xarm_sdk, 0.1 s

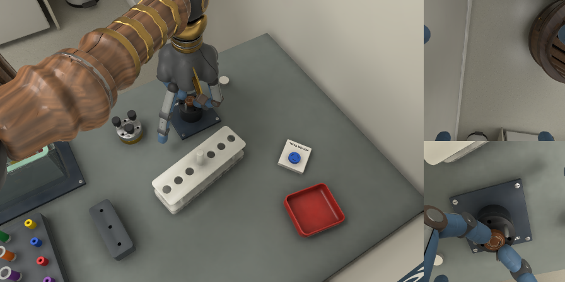R 623 -123 59, 0 0 -100, -90 44 0, 19, tips 0 -19 163, 116 0 177, 0 20 163, -115 0 177. L 467 357 110, 0 0 -100, 0 -100 0, 195, tips 0 110 179, 110 0 179, 0 -110 179, -110 0 179. Base. Camera 688 -595 688, -1 50 -86, 100 6 2
right.set_servo_cartesian([622.6, -123.3, 58.7, 180.0, -0.1, -116.2])
right.set_gripper_position(84)
right.move_thumb(0.0, -19.1, 163.4)
right.move_index(115.8, 0.1, 177.1)
right.move_middle(0.1, 19.8, 163.2)
right.move_ring(-115.0, -0.1, 177.3)
left.set_servo_cartesian([467.2, 356.8, 109.7, 179.7, 0.0, 0.0])
left.set_gripper_position(850)
left.move_thumb(0.0, 109.8, 178.8)
left.move_index(109.8, 0.0, 178.8)
left.move_middle(0.0, -109.8, 178.8)
left.move_ring(-109.8, 0.0, 178.8)
base.move(0.0, 0.0, 0.0)

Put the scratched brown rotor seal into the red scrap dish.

right.set_servo_cartesian([622.5, -122.5, 60.4, 180.0, -0.1, -116.2])
right.set_gripper_position(20)
right.move_thumb(0.0, -4.6, 151.4)
right.move_index(113.3, 0.1, 177.6)
right.move_middle(1.1, -1.7, 146.3)
right.move_ring(-114.1, -0.1, 177.3)
left.set_servo_cartesian([467.2, 356.8, 109.6, 179.8, -0.1, 0.0])
